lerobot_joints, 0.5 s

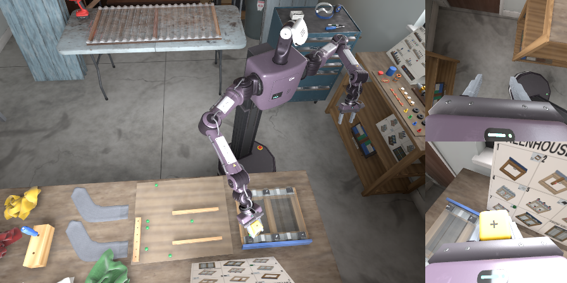R joints 99 65 -114 71 -35 8 94, 675 -476 219, 64 9 -77, 14 -99 0, 42. L joints 90 110 -95 132 -64 -5 90, 355 387 204, 35 -12 -93, -34 -94 -1, 62. Torso joints 789. Base. Camera 868 -822 1404, -51 27 -82, 45 89 2
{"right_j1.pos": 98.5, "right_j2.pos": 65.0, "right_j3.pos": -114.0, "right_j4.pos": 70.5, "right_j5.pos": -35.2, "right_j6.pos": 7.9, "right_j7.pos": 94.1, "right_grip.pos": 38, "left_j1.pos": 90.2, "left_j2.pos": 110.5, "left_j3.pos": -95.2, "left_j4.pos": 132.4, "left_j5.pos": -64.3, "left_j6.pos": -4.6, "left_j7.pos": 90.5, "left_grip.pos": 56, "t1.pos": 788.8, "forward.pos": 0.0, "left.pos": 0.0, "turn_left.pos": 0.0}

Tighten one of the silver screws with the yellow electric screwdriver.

{"right_j1.pos": 97.7, "right_j2.pos": 64.8, "right_j3.pos": -114.1, "right_j4.pos": 70.3, "right_j5.pos": -34.5, "right_j6.pos": 8.0, "right_j7.pos": 94.4, "right_grip.pos": 29, "left_j1.pos": 90.2, "left_j2.pos": 110.3, "left_j3.pos": -95.2, "left_j4.pos": 132.4, "left_j5.pos": -64.4, "left_j6.pos": -4.6, "left_j7.pos": 90.6, "left_grip.pos": 56, "t1.pos": 788.4, "forward.pos": 0.0, "left.pos": 0.1, "turn_left.pos": 0.0}
